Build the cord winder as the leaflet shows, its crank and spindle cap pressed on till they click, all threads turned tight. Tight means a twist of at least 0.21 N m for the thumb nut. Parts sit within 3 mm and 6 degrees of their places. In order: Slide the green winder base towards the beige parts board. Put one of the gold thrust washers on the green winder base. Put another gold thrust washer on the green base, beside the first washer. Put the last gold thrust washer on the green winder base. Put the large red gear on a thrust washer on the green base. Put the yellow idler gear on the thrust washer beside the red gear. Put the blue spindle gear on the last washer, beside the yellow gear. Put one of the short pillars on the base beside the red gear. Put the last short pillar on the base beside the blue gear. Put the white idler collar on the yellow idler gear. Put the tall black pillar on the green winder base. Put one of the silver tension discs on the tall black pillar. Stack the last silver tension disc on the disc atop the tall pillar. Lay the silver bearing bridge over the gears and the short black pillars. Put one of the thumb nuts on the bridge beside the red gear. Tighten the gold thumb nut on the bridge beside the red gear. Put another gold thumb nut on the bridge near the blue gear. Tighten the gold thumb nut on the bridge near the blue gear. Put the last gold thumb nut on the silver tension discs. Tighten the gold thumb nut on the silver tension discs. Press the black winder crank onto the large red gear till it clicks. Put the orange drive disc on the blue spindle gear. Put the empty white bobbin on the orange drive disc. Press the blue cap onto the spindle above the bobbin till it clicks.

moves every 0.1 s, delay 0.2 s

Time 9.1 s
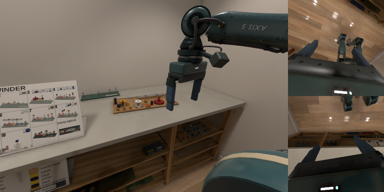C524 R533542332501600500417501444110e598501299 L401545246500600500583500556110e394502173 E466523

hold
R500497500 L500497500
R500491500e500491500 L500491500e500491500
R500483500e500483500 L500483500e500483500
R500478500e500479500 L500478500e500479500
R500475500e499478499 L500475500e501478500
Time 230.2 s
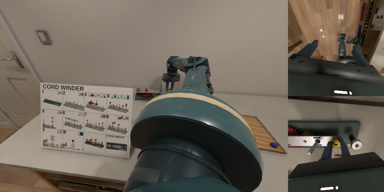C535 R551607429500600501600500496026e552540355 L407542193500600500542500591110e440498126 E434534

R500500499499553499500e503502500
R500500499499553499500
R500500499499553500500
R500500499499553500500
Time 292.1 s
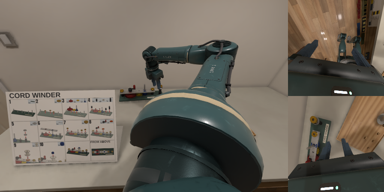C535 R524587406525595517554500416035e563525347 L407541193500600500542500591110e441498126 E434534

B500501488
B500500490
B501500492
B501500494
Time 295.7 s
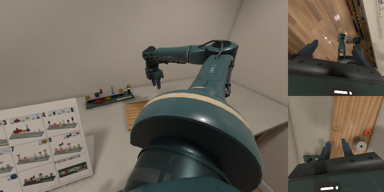C534 R524587406525595517554500416035e564525346 L407541193500600500542500591110e440498127 E434534

B500500492
B500500495
hold
hold
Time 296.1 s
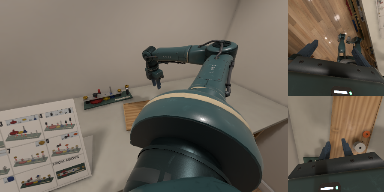C535 R524587406526595517554500416035e564525346 L407541193500600500542500591110e440498127 E434534

hold
hold
R506506490500492500515
R513513477500483500500
R520518465501475500500
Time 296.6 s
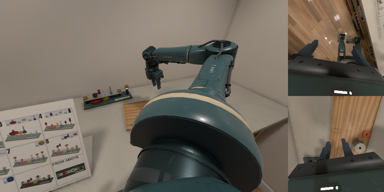C535 R526589403524595519561500421040e565524345 L407541193500600500542500591110e440498126 E434534

R525524456501468499500
R527526453500466499500e530482455
R526526454499467500500e527488455
R519524463499473500500
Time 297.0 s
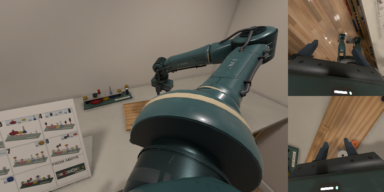C535 R536599386515595528588500452050e578514328 L407542193500600500542500591110e440498127 E434534

R513521474500481500500
R507516486500491500500
R503510495
R500505500499500500500
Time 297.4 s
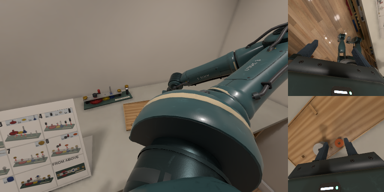C534 R542608373506595531598500480050e583512317 L407541193500600500542500591110e440498127 E434534

R500501501
R500500500500500500500
hold
hold
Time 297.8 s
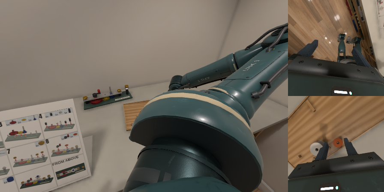C535 R542609373506595530598500481050e583512318 L407541193500600500542500591110e440498127 E434534

R501503500
R501508499
R501512498
R501514498
R501514498
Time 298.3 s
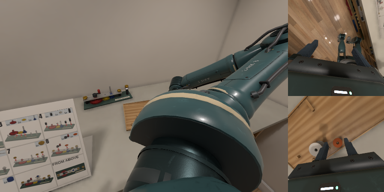C535 R542611373506595530598500480050e583513319 L407541193500600500542500591110e440498127 E434534

R501514498500500500493
R500512499
R500508500500500500480
R500504500
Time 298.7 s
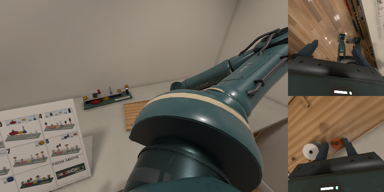C535 R543618372506595530598500481043e582516322 L407541193500600500542500591110e440498127 E434534

hold
hold
R500500500
R500491499
R499479500
